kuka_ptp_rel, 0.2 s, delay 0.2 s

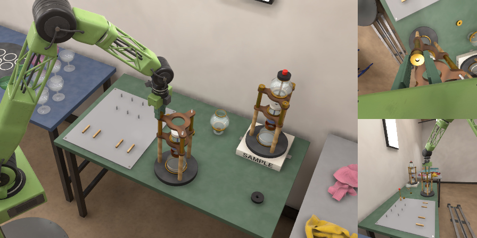R joints 14 24 111 0 45 -126, 720 -169 318, 0 0 -100, 93 36 0, 29. Torso joints 571. Base. Camera 6 -1258 1556, 43 58 -69, 82 -57 4

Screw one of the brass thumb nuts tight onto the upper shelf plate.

PTP_REL {A1 -0.11, A2 0.02, A3 -0.02, A4 -0.09, A5 -0.04, A6 17.80}
GRIP(20.0)
